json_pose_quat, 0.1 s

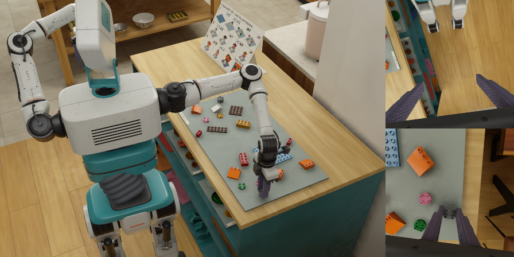R -211 -505 840, 0 0 -100, -100 2 0, 30. L 440 -6 1171, 0 0 -100, 0 100 0, 128. Base. Camera -1179 69 2165, 71 -22 -67, -32 -95 -3
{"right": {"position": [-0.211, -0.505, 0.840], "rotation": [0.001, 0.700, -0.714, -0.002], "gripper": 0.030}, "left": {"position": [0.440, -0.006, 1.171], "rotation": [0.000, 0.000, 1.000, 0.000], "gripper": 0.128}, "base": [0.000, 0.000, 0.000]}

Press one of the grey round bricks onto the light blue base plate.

{"right": {"position": [-0.190, -0.522, 0.855], "rotation": [0.000, 0.708, -0.706, 0.000], "gripper": 0.020}}
